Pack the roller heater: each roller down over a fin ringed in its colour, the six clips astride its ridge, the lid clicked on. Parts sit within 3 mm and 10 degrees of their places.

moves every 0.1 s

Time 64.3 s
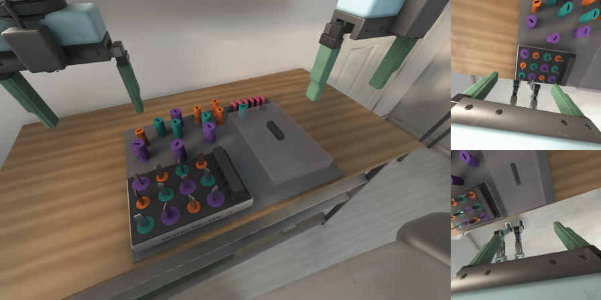C548 R550538314500600500596500529110e614486273 L453544306500600500595500530110e400503252 E483548

hold
B500499500
B501497501
B501494501
B502491502
B502489502
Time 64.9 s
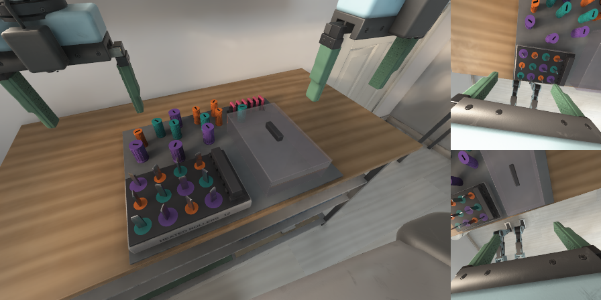C548 R550538314500600500596500529110e614486273 L453544306500600500595500530110e400503253 E483548

B503486503
B504483503
B504480504
B504478504
B505475505
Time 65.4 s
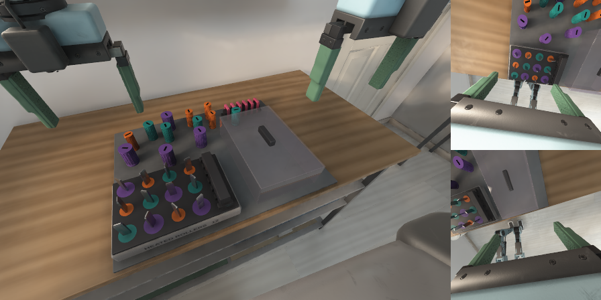C548 R550538314500600500596500529110e615486273 L453544306500600500595500530110e401503253 E483548

B506473505
B506471506
B507469506
B507467507
B507466507
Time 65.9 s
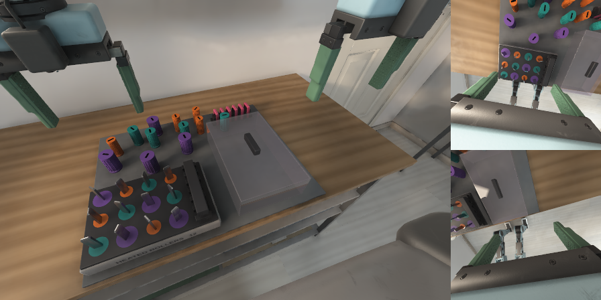C548 R550538314500600500596500529110e614486273 L453544306500600500595500530110e400503253 E483548

B508464507
B508463507
B508462507
B508461508
B508460508
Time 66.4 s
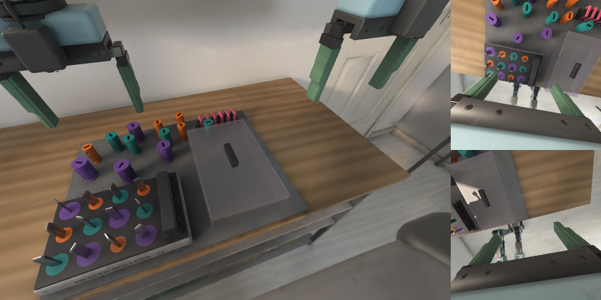C548 R550538314500600500596500529110e614486273 L453544306500600500595500530110e400503252 E483548

B509460508
B509460508
B509460508
B508460508
B508460507
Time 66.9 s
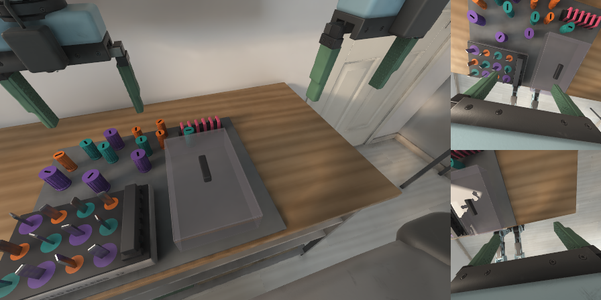C548 R550538314500600500596500529110e616486274 L453544306500600500595500530110e401503253 E483548

B508461507
B508462507
B508463508
B508464507
B507466507
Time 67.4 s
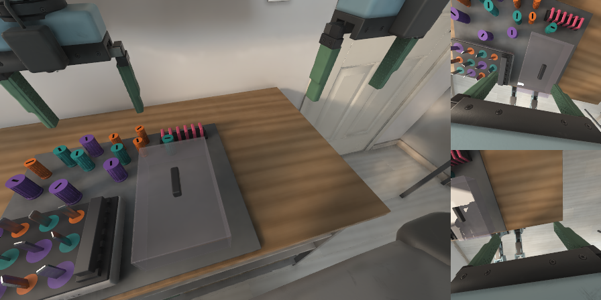C548 R550538314500600500596500529110e614486273 L453544306500600500595500530110e400503252 E483548

B507467506
B507469506
B506471506
B506473506
B505475505
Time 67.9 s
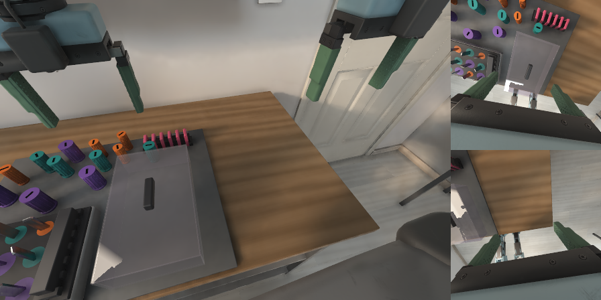C548 R550538314500600500596500529110e614486272 L453544306500600500595500530110e399503252 E483548

B505478504
B504481504
B503483503
B503485503
B503488502
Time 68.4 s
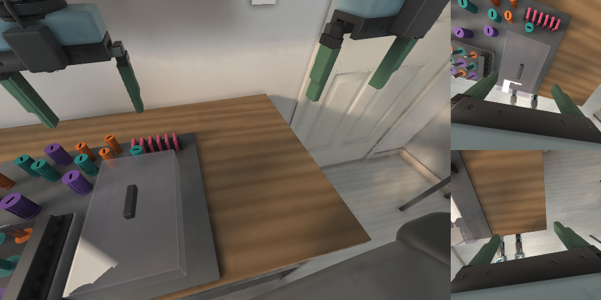C548 R550538314500600500596500529110e614486273 L453544306500600500595500530110e400503252 E483548

B502491502
B501494501
hold
hold
hold
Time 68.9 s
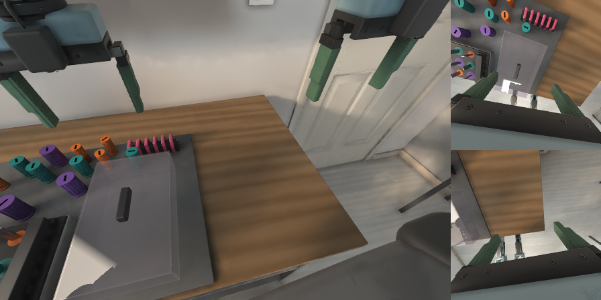C548 R550538314500600500596500529110e614486273 L453544306500600500595500530110e399503252 E483548

hold
hold
hold
E511502
E536505
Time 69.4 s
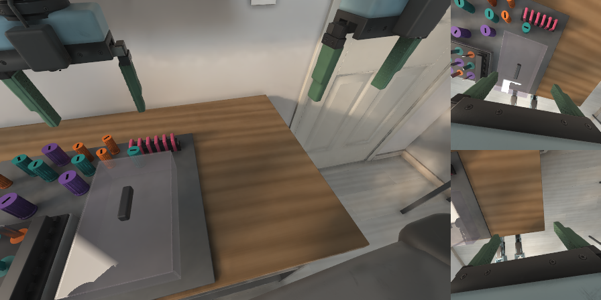C548 R551538314500600500596500528110e615486272 L453544306500600500596500529110e400503253 E483548

E568510
E592514
E597514
E579512
hold
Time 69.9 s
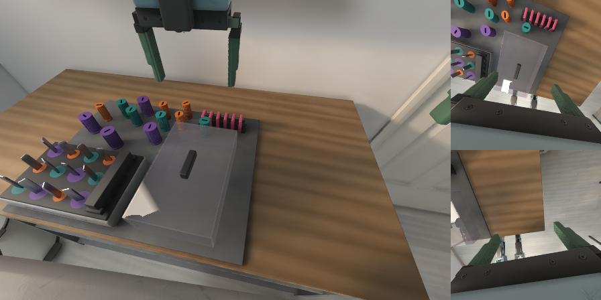C552 R581537288500600500599500487110e623485223 L489543320500600500599500488110e419502293 E507551

hold
hold
hold
hold
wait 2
L492510510500496500460
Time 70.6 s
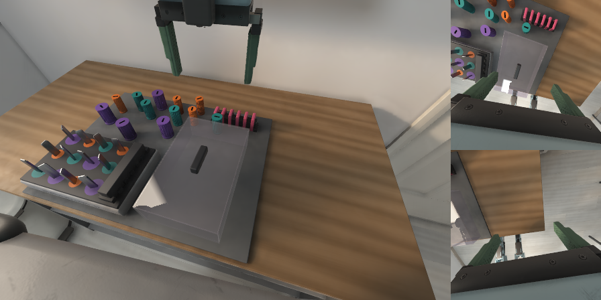C552 R586537282500600500598500479110e622484214 L496543321500600500598500481110e424502300 E511552

L483521521500491500460
L474531532500487500460
L469535538500485500460
L467539540500483500468
L468539541500483500500e485520503
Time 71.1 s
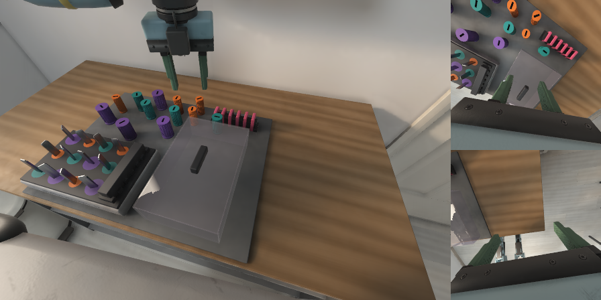C552 R586537282500600500598500479110e622484214 L481561339499600499600501508048e415512302 E511552

L468539541501483500500e488517502
L468538540501483500500
L468539539501483500500
L470538536500484500500
L479534526500488500500
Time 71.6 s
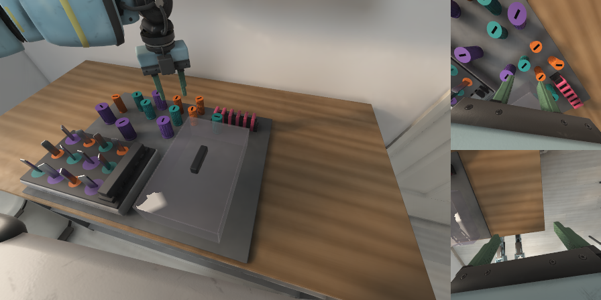C552 R586536282500600500598500479110e622484214 L464582359499600499593501537048e411522304 E511552

L490527514501492500500
L497515505
hold
L500500500
hold
L500502500
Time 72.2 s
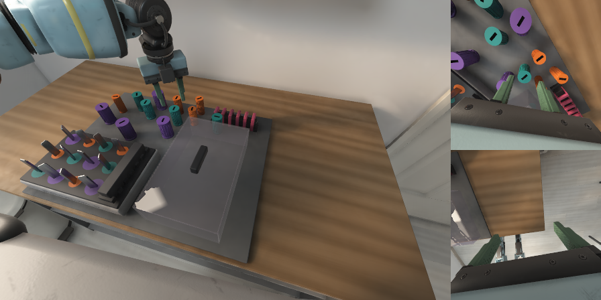C552 R586536282500600500598500479110e622484214 L462587362499600500591501541048e411526305 E511552

L499511499
L498521498
L498525499
L500522500
L500514500
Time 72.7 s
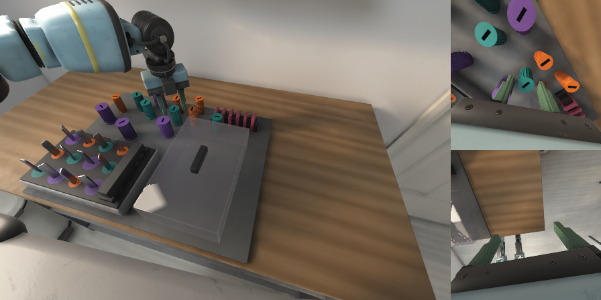C552 R586536282500600500598500479110e622484214 L462597361499600500591501541048e410531305 E511552

L500507500500500499460
L500503500500500499460
L500501500500500500460
L500500500500500500467
L500497500
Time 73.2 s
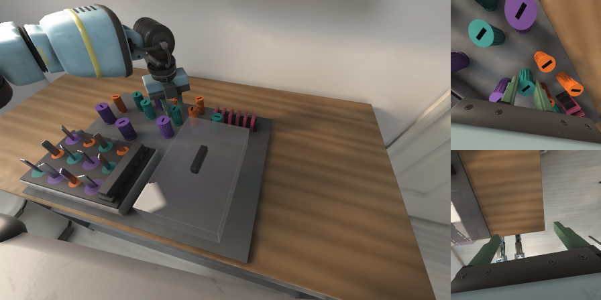C552 R586536282500600500598500479110e622484214 L462599361500600500591500541031e410532305 E511552

L500485500
Re500500501 L500470500e501483498
L500454500
L498446498
L487451489500503501500
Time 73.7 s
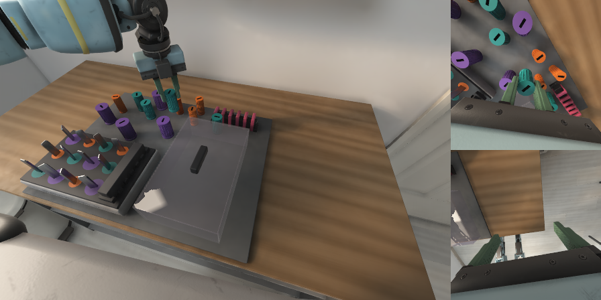C552 R586537282500600500598500479110e622484214 L461581361500600500591500541030e409523304 E511552

L473464479500507501500
L461480470499510500500
L454492464499512500500e449499470
L451498462500513500500e449502466
L451499462499513500500
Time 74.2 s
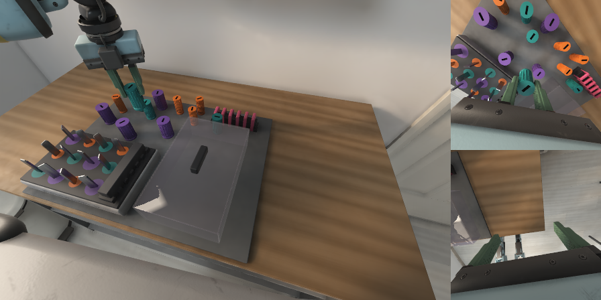C552 R586537282500600500598500479110e622484214 L441570345500600501597500524030e387520290 E511552

L453499463499512500500
L456500465499511500500
L465501472499509501500
L476502481499507501500
L488501491
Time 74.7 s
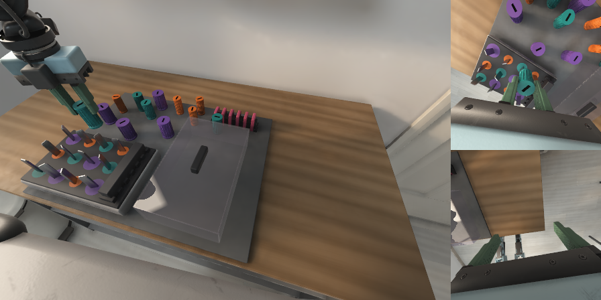C552 R586537282500600500598500479110e622485214 L421570329500600500600500506030e370526274 E511552

L496500497500501500500
hold
hold
L499504498500499500500
L498508496
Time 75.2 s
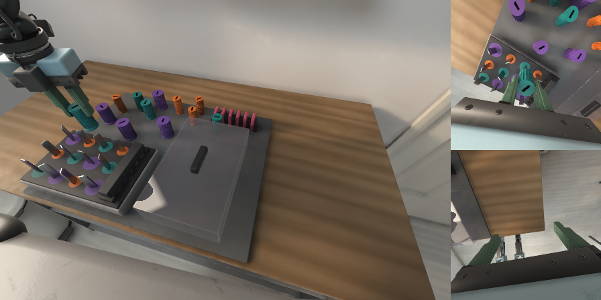C552 R586537282500600500598500479110e622484214 L420570328500600500600500505030e369527272 E511552

L498511497500499500500
L499512499
L500513500
L501513500
L500517500
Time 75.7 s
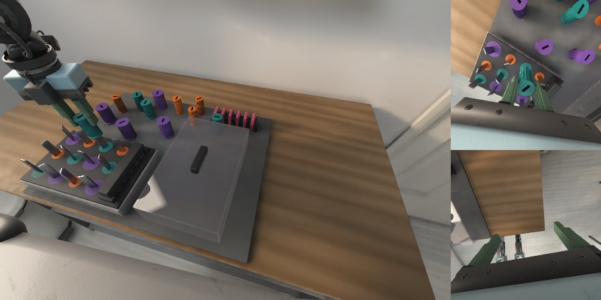C552 R586537282500600500598500479110e622484214 L420577327500600500600500506030e368529272 E511552

L500521500
L500523500
L500522500e500503500
L500516500
L500509500
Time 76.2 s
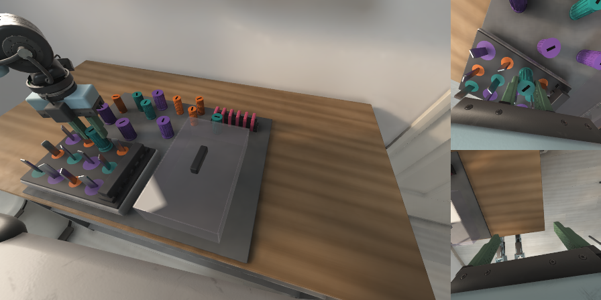C552 R586537282500600500598500479110e622484214 L420588327499600500600501506030e367532271 E511552

L500505500
hold
hold
L500500500
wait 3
L500500500500500500514
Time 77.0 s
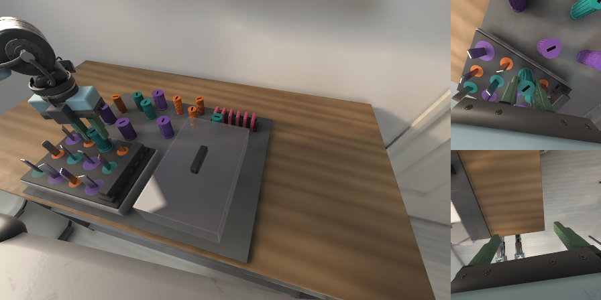C552 R586537282500600500598500479110e622484214 L420589327500600500600500506030e367532271 E511552

hold
hold
hold
hold
L500490500
L500478501500500500510
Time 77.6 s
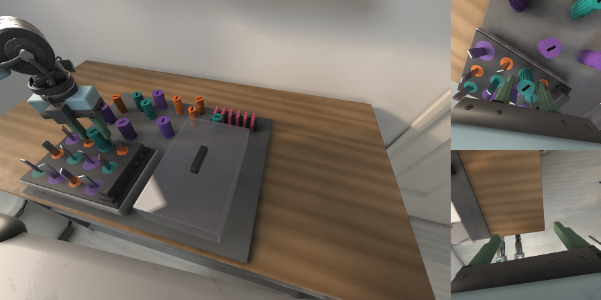C552 R586537282500600500598500479110e622484214 L420588327500600500600500506044e367532271 E511552

L505473512500502500500
L510475527500504500500
L514492537500506500500
L515512540500507500500e525494529
L511523529500506500500
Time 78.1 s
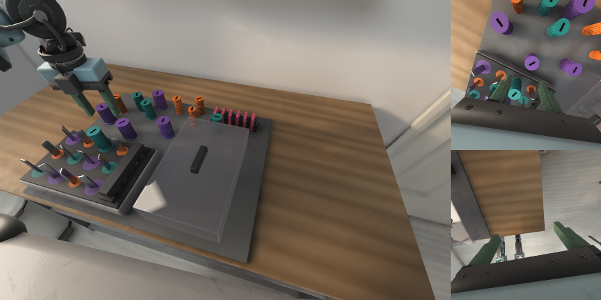C552 R586537282500600500598500479110e622484214 L425581341500600499600500498054e376527282 E511552

L506523516500504500500
L501517506
L500507501501501500500
hold
hold
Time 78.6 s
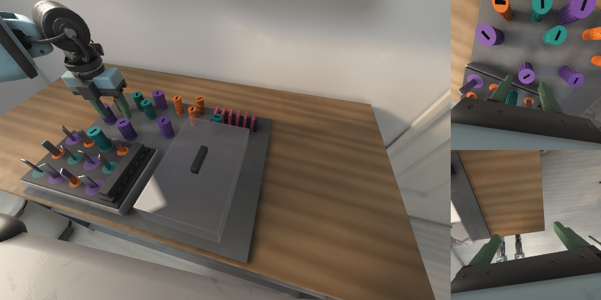C552 R586537282500600500598500479110e622485214 L426588345500600500600500494054e379529285 E511552

L500512502
L501523503
L501526502
L501521501
L500514500
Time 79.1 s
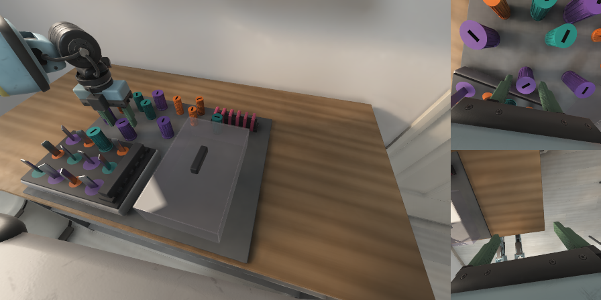C552 R586537282500600500598500479110e622485214 L427597346500600500600500494054e379532287 E511552

L500507499500500501460
L500503500500500501460
L500501500500500500460
L500500500500500500463
L500498500
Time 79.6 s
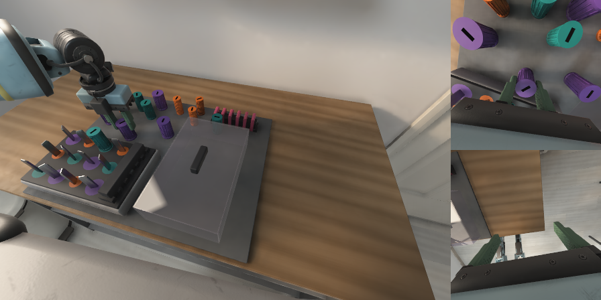C552 R586537282500600500598500479110e622485214 L427599346499600500600501494037e380533287 E511552

L500487500
L500472499
L498457496e496484493
L495448492e494481490
L490446485500499500500e490482485
